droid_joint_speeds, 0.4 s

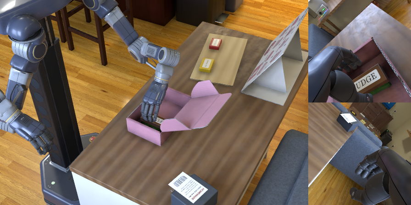R joints 94 40 -28 112 68 -106 -28, 327 -468 194, 17 2 -98, 98 9 17, 29, tips 15 25 124, 21 69 125, 4 69 125, -13 70 122, -27 72 109. L joints -2 48 -28 70 54 -93 -55, 502 -47 79, 0 0 -100, 5 100 0, 64, tips 15 -7 125, 21 -87 126, 4 -87 126, -12 -88 122, -28 -90 109. Torso joints 606. Base. Camera 1216 -1128 1320, -40 62 -68, 86 51 -4

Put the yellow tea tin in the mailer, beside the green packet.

[0.00, 0.00, 0.00, 0.00, 0.00, 0.00, 0.00, 0.70, 0.000, 0.000, 0.000, 0.000, 0.000, 0.000, 0.000, 0.000, 0.000, 0.000, 0.000, 0.000, 0.000, 0.000, 0.000, 0.50, -0.25, 0.16, 0.79, -0.06, -0.46, 0.37, 0.15, 0.000, 0.000, 0.000, 0.000, 0.000, 0.000, 0.000, 0.000, 0.000, 0.000, 0.000, 0.000, -0.001, -0.003, -0.001, 0.000, 0.000, 0.000, 0.000]
